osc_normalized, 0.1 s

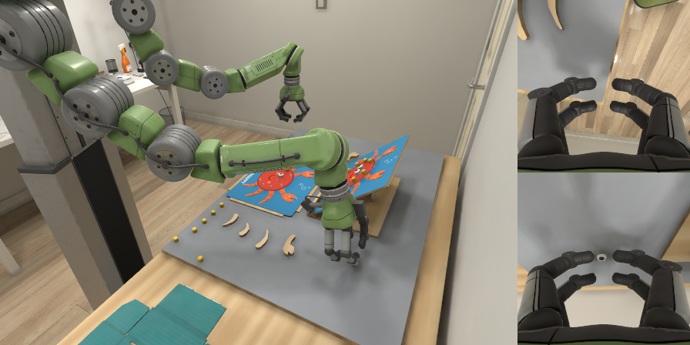R 695 -212 43, 28 -13 -95, 41 91 0, 23, tips 18 -20 130, 18 20 131, -18 20 131, -18 -19 131. L 514 456 74, 1 0 -100, -98 21 -1, 19, tips 18 17 131, 18 -17 131, -18 -17 130, -18 17 130. Base. Camera 606 -741 580, -17 83 -53, 98 16 -6

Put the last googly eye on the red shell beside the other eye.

[0.034, -0.024, -0.012, -0.004, -0.009, 0.017, 0.63, 0.000, 0.000, 0.000, 0.000, 0.000, 0.000, 0.000, 0.000, 0.000, 0.000, 0.000, 0.000, 0.000, 0.000, 0.000, 0.000, 0.000, 0.000, 0.70, 0.000, 0.000, 0.000, 0.000, 0.000, 0.000, 0.000, 0.000, 0.000, 0.000, 0.000, 0.000, 0.000, 0.000, 0.000]
